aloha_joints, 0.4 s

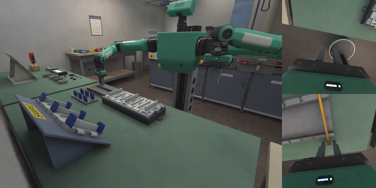R joints 73 76 -85 106 -97 79 -150, 507 -471 29, 0 0 -100, 0 -100 0, 26. L joints 94 80 -80 128 -81 100 50, 417 378 210, 0 0 -100, 1 -100 0, 26. Torso joints 599. Base. Camera 1154 556 409, -69 -61 -38, -66 75 0
[1.636, 1.392, -1.393, 2.231, -1.411, 1.748, 0.865, 0.24, 1.269, 1.335, -1.484, 1.847, -1.695, 1.387, -2.623, 0.23, 0.599, 0.000, 0.000, 0.000]

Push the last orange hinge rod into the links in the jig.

[1.636, 1.392, -1.393, 2.231, -1.411, 1.748, 0.865, 0.24, 1.269, 1.334, -1.484, 1.844, -1.694, 1.388, -2.624, 0.00, 0.599, 0.000, 0.000, 0.000]
